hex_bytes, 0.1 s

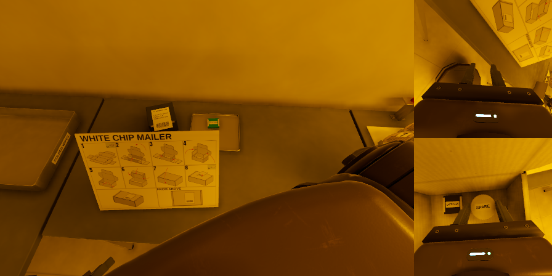R 566 704 173, 11 85 52, 98 0 -21, 58. L -282 660 13, 25 74 62, 73 -57 39, 35. Base. Camera 748, 0 83 55, 100 0 0

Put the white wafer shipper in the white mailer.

80180285780080080081A800800800800800800AE8800800800
